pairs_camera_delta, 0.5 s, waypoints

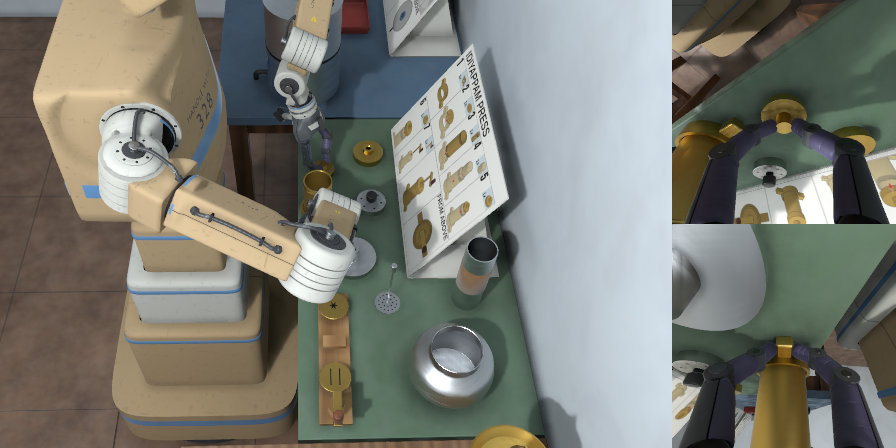R -35 6 1491, -7 9 99, -99 7 -8, 14, tips 0 -15 146, 0 15 146. L -31 -139 1580, 25 68 69, 47 -70 53, 13, tips 0 15 145, 0 -14 146. Base. Camera 1219, 3 -59 -80

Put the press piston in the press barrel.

R: rotation rx=-0.4 ry=-0.2 rz=+0.2 grip=-14 thumb thumb_x=+0 thumb_y=+4 thumb_z=-1 index index_x=+0 index_y=-5 index_z=-1 | L: position x=+1 y=-24 z=-32 rotation rx=-0.2 ry=-0.3 rz=+0.8 grip=-12 thumb thumb_x=+0 thumb_y=-10 thumb_z=-4 index index_x=+0 index_y=+13 index_z=-5 | base forward=+1 left=+0 turn_left=+0.0
